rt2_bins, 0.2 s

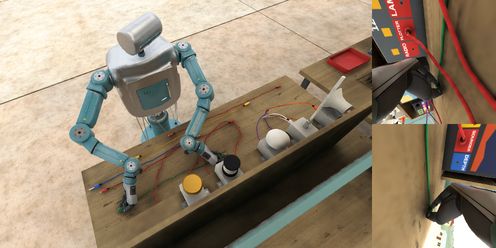R 647 -399 13, 9 -78 -62, 99 11 0, 3, tips 15 33 124, 16 57 125, 6 44 68. L 647 168 12, -2 79 -61, -100 -4 -1, 4, tips 15 -31 124, 16 -57 125, 6 -44 69. Base. Camera 1008 -157 995, -54 21 -81, 45 89 -7

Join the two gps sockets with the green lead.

0 128 128 130 128 128 128 255 128 128 128 128 128 128 128 128 127 127 128 131 128 128 128 255 128 128 128 128 128 128 128 128 127 128 128 128
